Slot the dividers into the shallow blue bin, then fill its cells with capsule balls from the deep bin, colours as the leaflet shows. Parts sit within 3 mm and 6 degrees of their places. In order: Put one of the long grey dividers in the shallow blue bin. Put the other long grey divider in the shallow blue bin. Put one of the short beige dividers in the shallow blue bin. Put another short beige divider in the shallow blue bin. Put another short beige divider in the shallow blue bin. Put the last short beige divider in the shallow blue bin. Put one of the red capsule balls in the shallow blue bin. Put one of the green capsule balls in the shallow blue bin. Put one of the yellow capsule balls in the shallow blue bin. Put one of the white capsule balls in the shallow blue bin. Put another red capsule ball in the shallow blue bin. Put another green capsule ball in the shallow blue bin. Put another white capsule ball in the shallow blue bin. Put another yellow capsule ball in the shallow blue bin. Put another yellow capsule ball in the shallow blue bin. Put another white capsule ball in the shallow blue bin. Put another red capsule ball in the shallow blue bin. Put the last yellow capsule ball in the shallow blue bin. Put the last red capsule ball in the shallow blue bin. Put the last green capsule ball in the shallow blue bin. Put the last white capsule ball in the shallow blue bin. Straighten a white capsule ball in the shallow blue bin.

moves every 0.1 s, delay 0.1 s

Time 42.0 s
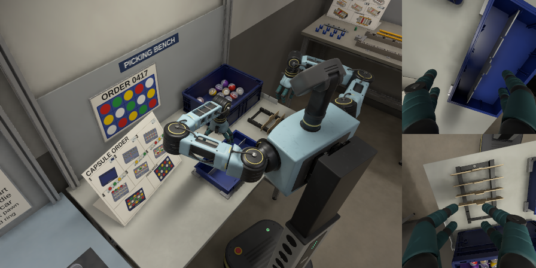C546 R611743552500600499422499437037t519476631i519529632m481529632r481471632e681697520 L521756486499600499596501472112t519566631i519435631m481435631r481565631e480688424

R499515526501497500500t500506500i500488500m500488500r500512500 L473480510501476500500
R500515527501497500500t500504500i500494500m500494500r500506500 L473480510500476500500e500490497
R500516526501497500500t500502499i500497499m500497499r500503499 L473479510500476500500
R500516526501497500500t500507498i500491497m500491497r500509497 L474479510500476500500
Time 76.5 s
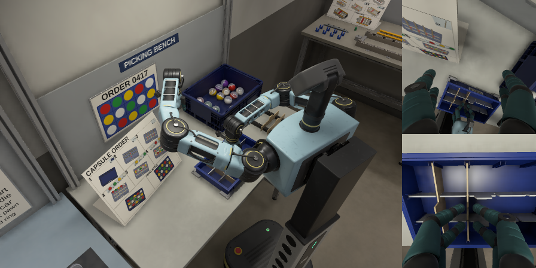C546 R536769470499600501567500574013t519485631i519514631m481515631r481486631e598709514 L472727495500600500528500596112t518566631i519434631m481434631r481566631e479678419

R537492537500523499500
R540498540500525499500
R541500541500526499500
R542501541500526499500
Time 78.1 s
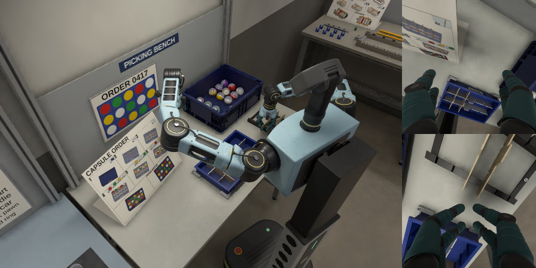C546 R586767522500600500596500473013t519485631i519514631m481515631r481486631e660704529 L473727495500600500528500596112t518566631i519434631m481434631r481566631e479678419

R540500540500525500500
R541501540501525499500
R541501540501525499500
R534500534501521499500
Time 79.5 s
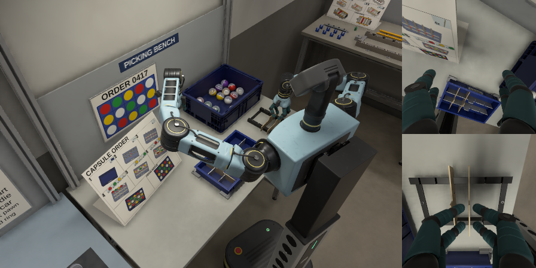C546 R606767542500600500575500434013t519485631i519514631m481515631r481486631e679700521 L473727495500600500528500596112t518566631i519434631m481434631r481566631e479678419

hold
R500500499
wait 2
R501505499500500499500
R501510498
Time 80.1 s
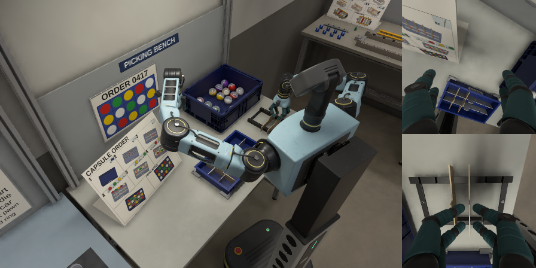C546 R605767542500600500575500434013t519485631i519514631m481515631r481486631e679700521 L473727495500600500528500596112t518566631i519434631m481434631r481566631e479678419

R501517498
R501522499
R501524499
R501524499
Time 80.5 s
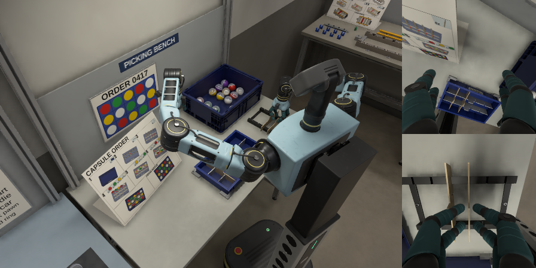C546 R606773542501600500575499434013t519485631i519514631m481515631r481486631e678702522 L473727495500600500528500596112t519566631i519434631m481434631r481566631e479678419

R500517499
hold
R500503499
hold
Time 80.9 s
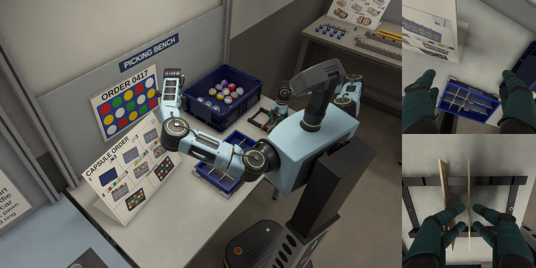C546 R606778542501600500575499434013t519485631i519514631m481515631r481486631e677704522 L473727495500600500528500596112t519566631i519434631m481434631r481566631e479678419

hold
Rt500504500i500496500m500495500r500504500
hold
Rt500504500i500496500m500495500
Rt500504500i500496500m500495500r500504500
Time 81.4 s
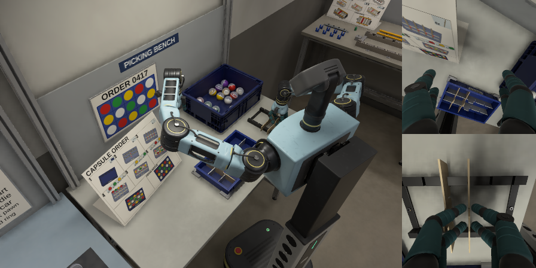C546 R606778542501600500575499434007t519489631i519511631m481511631r481489631e677704522 L473727495500600500528500596112t518566631i519434631m481434631r481566631e479678419

Rt500504500i500496500m500495500r500504500
Rt500504500i500496500m500495500
Rt500499500i500496500m500500499
Rt500504498i500494497m500493496r500506497
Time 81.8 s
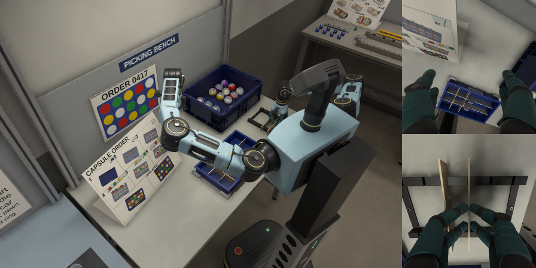C546 R606778542501600500575499434000t519492631i519508631m481508632r481491631e677704522 L473727495500600500528500596112t518566631i519434631m481434631r481566631e479678419

Rt500509496i500487494m500486493r500513494
Rt500513493i500483490m500480489r500518490
R500496499t500512494m500481490
R499477498r500517491
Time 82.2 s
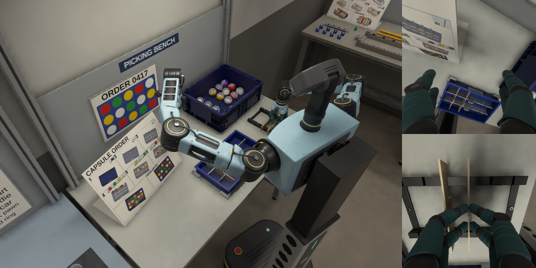C546 R606778542501600500575499434000t519493630i519507630m481506630r481493630e677704522 L473727495500600500528500596112t518566631i519434631m481434631r481566631e479678419

R497458495500498500500
R488454487500492500500e497487504
R479463478500484500500
R472473470500478500500
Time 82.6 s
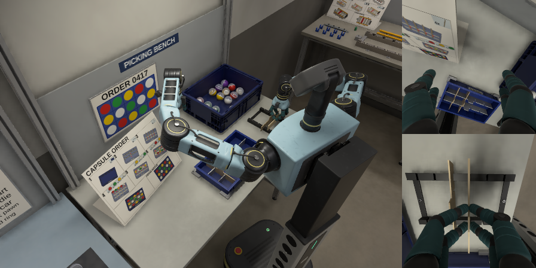C546 R604767540500600500578500437000t519493630i519507630m481506630r481493630e678701522 L473727495500600500528500596112t518566631i519434631m481434631r481566631e479678419

R468479466500475500500
R467482465500475500500
R466483465499475500500
R466485465499475500500
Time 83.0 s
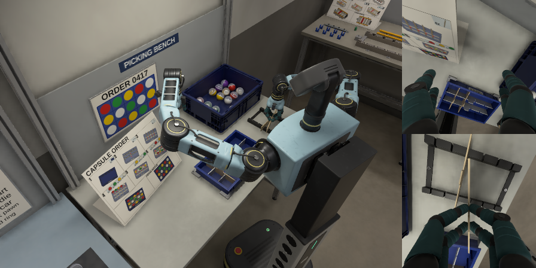C546 R593760530501600501592500460000t519493630i519507630m481506630r481493630e671700525 L473727495500600500528500596112t519566631i519434631m481434631r481566631e479678419

R466487465499475500500
R466490465500475500500
R466493465500475500500
R467496465500475501500e459500508
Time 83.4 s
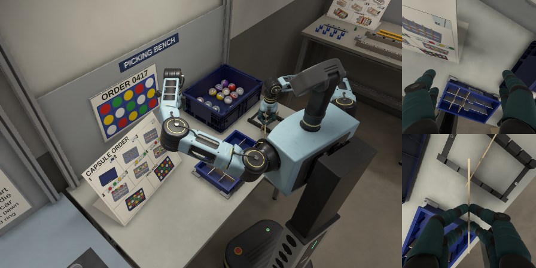C546 R582756519501600500599499487000t519493630i519507630m481506630r481493630e659701530 L473727495500600500528500596112t519566631i519434631m481434631r481566631e479678419

R467498465500474501500
R467499465500474501500
R467501465499475500500
R467503465499475500500
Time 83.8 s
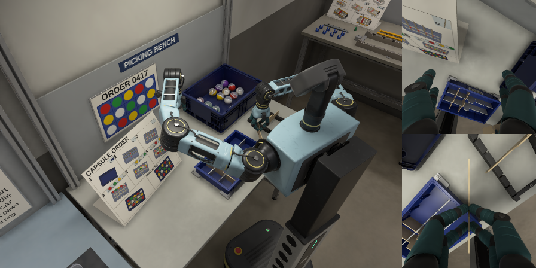C546 R571756508501600501599499516000t519493630i519507630m481506630r481493630e645702532 L473727495500600500528500596112t518566631i519434631m481434631r481566631e479678419

R467506465499475501500
R467508465500475501500
R467509465500475501500
R467510465500475501500
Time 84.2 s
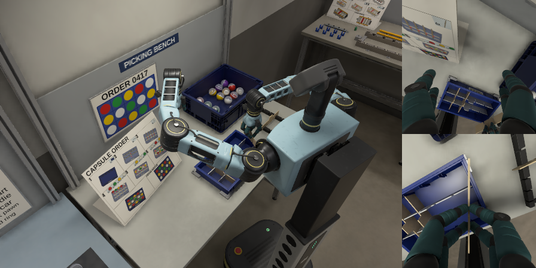C546 R560758497501600500590499543000t519493630i519507630m481506630r481493630e630703531 L472727495500600500528500596112t518566631i519434631m481434631r481566631e479678419

R467511465500475501500
R467512465500475501500
R469511467500476501500
R478508476500482501500
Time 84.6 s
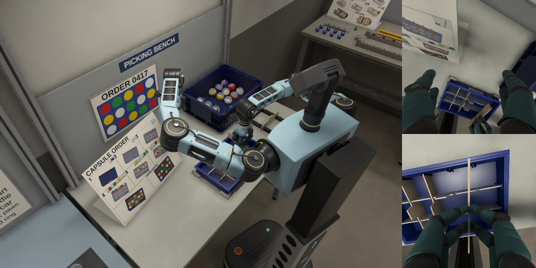C546 R549762486501600501575499566000t519493630i519507630m481506630r481493630e615705526 L472727495500600500528500596112t518566631i519434631m481434631r481566631e479678419

R489504486
hold
hold
hold
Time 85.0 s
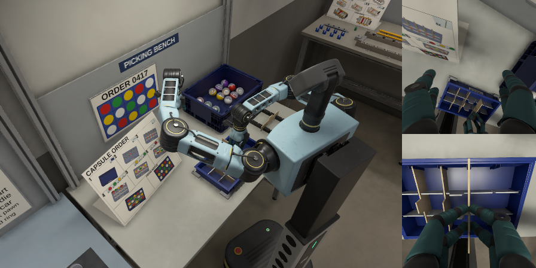C546 R544763481501600501566499575000t519493630i519507630m481506630r481493630e608706523 L472727495500600500528500596112t519566631i519434631m481434631r481566631e479678419

hold
hold
hold
R502500500t500510495i500483491m500483491
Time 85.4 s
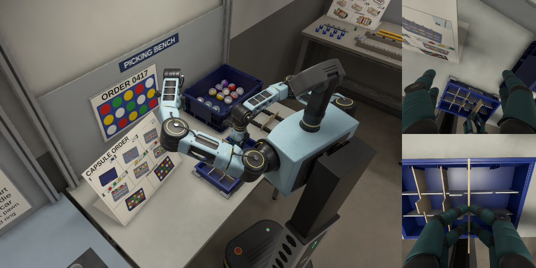C546 R544763481500600501566499575000t519493630i519507630m481506630r481493630e608706523 L472727495500600500528500596112t519566631i519434631m481434631r481566631e479678419

hold
hold
hold
R502509501
R502519502500499500500
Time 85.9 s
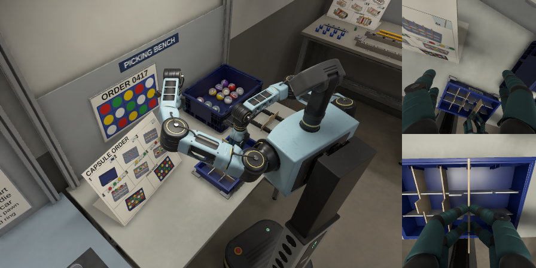C546 R545763481500600501566499575000t519493630i519507630m481506630r481493630e608706523 L472727495500600500528500596112t518566631i519434631m481434631r481566631e479678419

R502524502
R502524501
R502522500
R502521499
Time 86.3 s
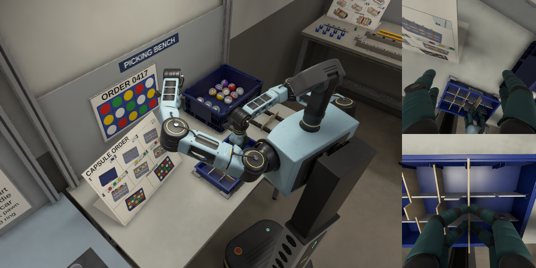C546 R545771482501600501566499575000t519493630i519507630m481506630r481493630e609709522 L472727495500600500528500596112t518566631i519434631m481434631r481566631e479678419

R501520499
R501519499
R501514500
hold
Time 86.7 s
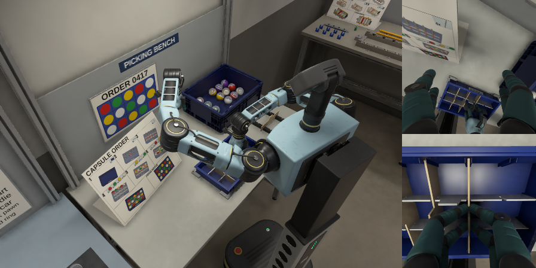C546 R545777481501600501566499575000t519493630i519507630m481506630r481493630e609712521 L472727495500600500528500596112t519566631i519434631m481434631r481566631e479678419

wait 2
Rt500508497i500487494m500487494r500513494
Rt500503499i500495498m500495498r500505498
Rt500499500i500501500m500501500r500499500
Rt500497500i500503500m500503500r500497500
Rt500496500i500504500m500504500r500496500
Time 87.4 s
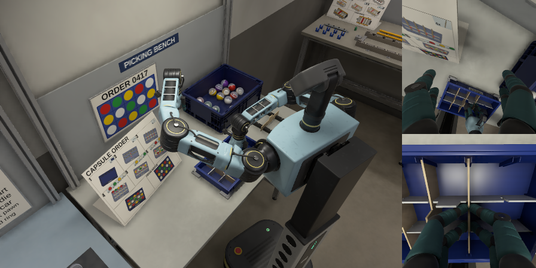C546 R545779481500600501566499575000t519492630i519508631m481508631r481491630e609712521 L472727495500600500528500596112t518566631i519434631m481434631r481566631e479678419

hold
Ri500503500m500504500
Rt500498500i500503500r500498500
R502496499t500498500m500503500r500498500
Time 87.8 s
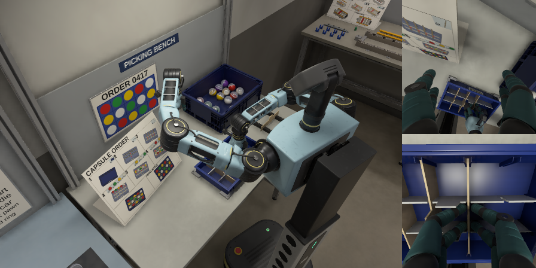C546 R545779482500600501566499575007t519488630i519512631m481512631r481488630e609713521 L472727495500600500528500596112t518566631i519434631m481434631r481566631e479678419

R502476500i500502500
R504457503500501500500
R511457512500507500500t500499500
R519471522500515500500r500499500
